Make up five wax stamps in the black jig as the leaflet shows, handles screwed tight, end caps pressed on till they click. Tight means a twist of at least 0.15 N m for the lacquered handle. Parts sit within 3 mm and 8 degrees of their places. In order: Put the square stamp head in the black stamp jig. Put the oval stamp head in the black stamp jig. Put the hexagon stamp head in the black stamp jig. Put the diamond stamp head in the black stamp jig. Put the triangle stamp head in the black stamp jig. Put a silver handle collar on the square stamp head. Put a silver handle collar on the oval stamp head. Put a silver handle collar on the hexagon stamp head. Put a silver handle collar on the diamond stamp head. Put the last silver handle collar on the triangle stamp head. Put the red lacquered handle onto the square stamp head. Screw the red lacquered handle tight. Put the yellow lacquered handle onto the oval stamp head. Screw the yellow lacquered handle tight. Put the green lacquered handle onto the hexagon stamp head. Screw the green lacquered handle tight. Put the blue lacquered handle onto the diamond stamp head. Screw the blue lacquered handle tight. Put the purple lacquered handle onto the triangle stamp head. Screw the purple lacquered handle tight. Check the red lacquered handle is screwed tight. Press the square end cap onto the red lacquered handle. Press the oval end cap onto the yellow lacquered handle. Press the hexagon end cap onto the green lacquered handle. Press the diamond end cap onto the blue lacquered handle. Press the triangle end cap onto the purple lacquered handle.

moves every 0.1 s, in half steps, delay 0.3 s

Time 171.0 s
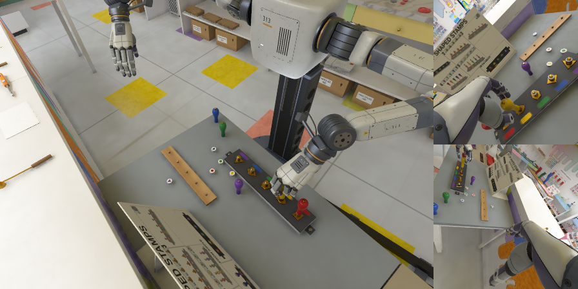C551 R417634455500600500508500400096t515488623i521606624m504606625r487607622l472604602e444584554 L541672347501600501588499547033t515477624i524430625m506429625r490459566l478461559e643610371

L497500499499386498500
L497500499499386498500
L499500498501384497500e380488469
L499500498501386497500
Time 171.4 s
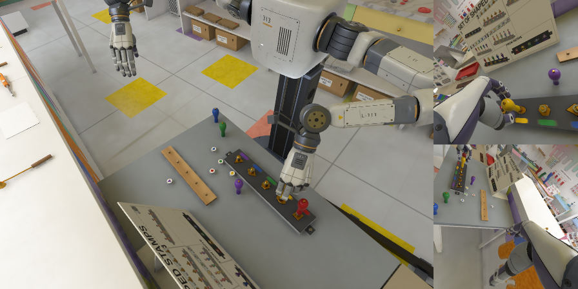C551 R417634455500600500508500400096t515488623i521606624m504606625r487607622l472604602e444583554 L541672347499600501542499591033t515477624i524430625m506429625r490459566l478461559e632608364

L500500500501384496500e395486487
L501504502503390497500e409466496
L500498500501420497500e437460502
L500496500501464497500
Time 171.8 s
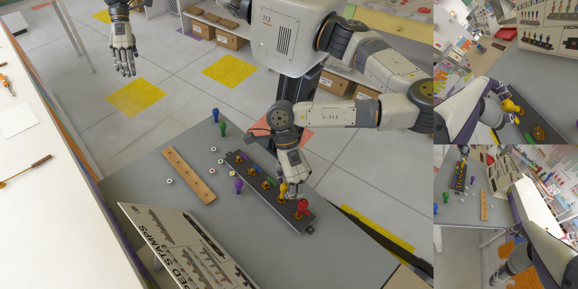C551 R417634455500600500508500400096t515488623i521606624m504606625r487607622l472604602e444583554 L541672346498600500453499588033t515477624i524430625m506429625r490459566l478461559e610606358

L503498501501492497500
hold
Lt500497500i500503500m500504500
Lt500495500i500504500m500505500
